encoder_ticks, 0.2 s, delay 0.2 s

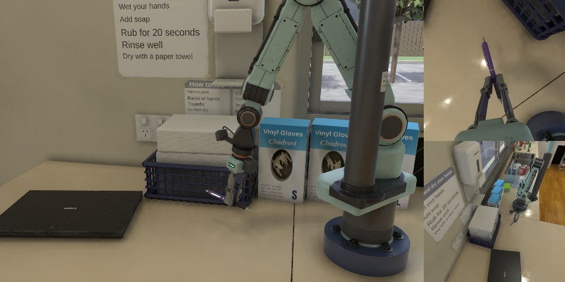R joints -64 26 -24 139 -6 6 30, 220 190 96, 19 8 -98, 26 -97 -3, 9. Camera -436 658 481, 81 -51 -30, -54 -84 -1
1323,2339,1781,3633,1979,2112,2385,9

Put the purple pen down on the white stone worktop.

1349,2515,1790,3689,1922,1918,2334,0
